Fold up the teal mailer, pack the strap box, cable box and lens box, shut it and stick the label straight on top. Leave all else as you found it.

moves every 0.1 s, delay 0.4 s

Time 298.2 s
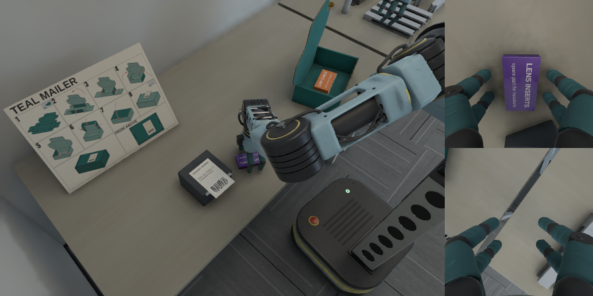C554 R662684547469595497514508599052t519466631i519534631m481534631r481466631e714629481 L517711392500600500526500403074t519545631i519455631m481455631r481544631e527613330

Lt500488500i500512500m500512500r500488500
Lt500488500i500512500m500512500r500488500
Lt500495500i500510500m500510500r500495500
Lt500495500i500505500m500505500r500495500
Lt500499500i500501500m500501500r500498500
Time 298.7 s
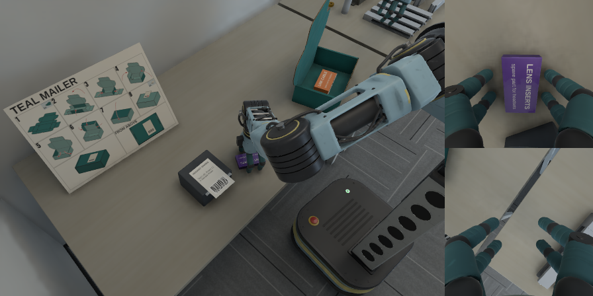C554 R662684547469595497514508599052t519466631i519534631m481534631r481466631e714629481 L517712392500600500526500403059t519536631i519462631m481462631r481538631e527613330

Lt500492499i500510498m500510498r500488498
Lt500486496i500521494m500520494r500478494
Lt500481494i500528491m500527491r500472491
hold
Lt500484495
Lr500475492
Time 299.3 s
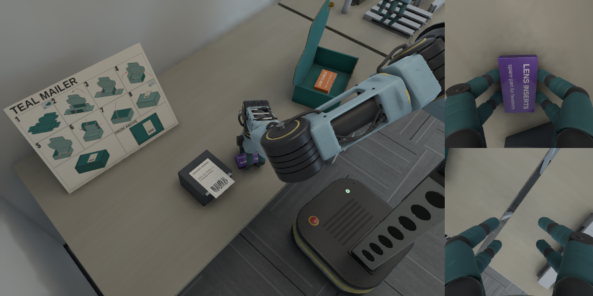C554 R662684547469595497514508599052t519466631i519534631m481534631r481466631e714629481 L517711392500600500526500403043t519528631i519470631m481471631r481530631e527613330

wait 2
L500477499
L501454499
L503437501
L508435503
L522445509500496499500
L537458517500492499500
